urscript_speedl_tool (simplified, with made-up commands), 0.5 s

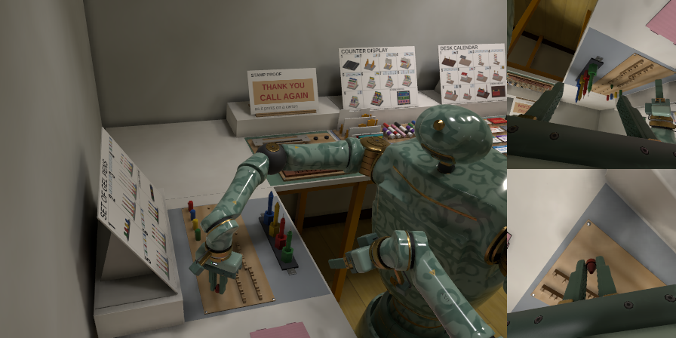R -50 857 782, -1 100 -1, -93 -1 37, 15. L 266 704 749, -34 71 62, -88 0 -48, 80. Base. Camera 901, 3 53 85, 100 -5 0

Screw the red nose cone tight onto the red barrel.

right: speedl(in_tool([-0.173, -0.061, -0.104, 0.00, 0.00, -1.13]), a=5)
right: rq_move(229)
left: speedl(in_tool([0.000, 0.000, 0.000, 0.00, 0.00, 0.00]), a=5)
left: rq_move(70)
set_base([0.000, 0.000, 0.000])
